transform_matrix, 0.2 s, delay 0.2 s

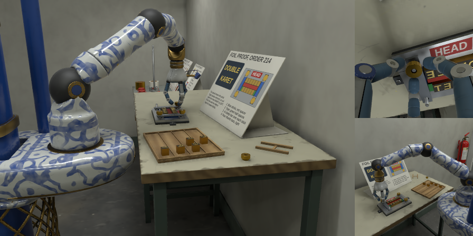R 427 449 52, 0 -1 -100, -73 -69 0, 32, tips 0 -24 147, 21 12 147, -21 13 147. Base. Camera 236 -938 359, 13 96 -26, 99 -14 -2
matrix: 0.686 -0.728 0.000 0.427 -0.728 -0.686 -0.006 0.449 0.004 0.004 -1.000 0.052; gripper: 0.032; thumb: 0.000 -0.024 0.147; index: 0.021 0.012 0.147; middle: -0.021 0.013 0.147
base: 0.000 0.000 0.000

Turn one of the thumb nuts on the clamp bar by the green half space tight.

matrix: 0.614 -0.789 -0.001 0.428 -0.789 -0.614 -0.006 0.449 0.004 0.005 -1.000 0.051; gripper: 0.021; thumb: 0.000 -0.018 0.147; index: 0.016 0.009 0.147; middle: -0.016 0.010 0.147
